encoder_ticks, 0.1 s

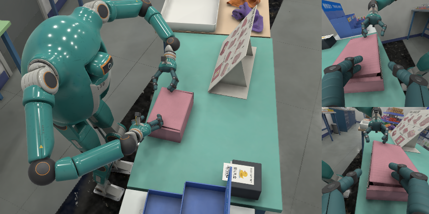R joints 38 68 -45 114 127 -39 4, 385 -96 97, 5 91 -40, 98 3 19, 64, tips 0 -40 145, 12 38 147, -12 45 147. L joints 37 67 -44 112 129 -41 1, 384 99 98, 3 -92 -39, -98 5 -20, 59, tips 0 38 145, 12 -36 146, -12 -41 147. Torso joints 469. Base. Camera 742 -888 1139, -24 62 -75, 95 29 -6
2478,2816,1534,3340,3498,1609,2093,64,0,-40,145,12,38,147,-12,45,147,2470,2811,1548,3327,3513,1584,2063,59,0,38,145,12,-36,146,-12,-41,147,469,0,0,2048

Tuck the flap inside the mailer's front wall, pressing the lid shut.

2477,2815,1533,3339,3497,1608,2092,62,0,-39,145,12,38,147,-12,42,147,2468,2810,1549,3326,3512,1583,2061,58,0,38,145,12,-36,147,-12,-39,147,469,0,0,2048
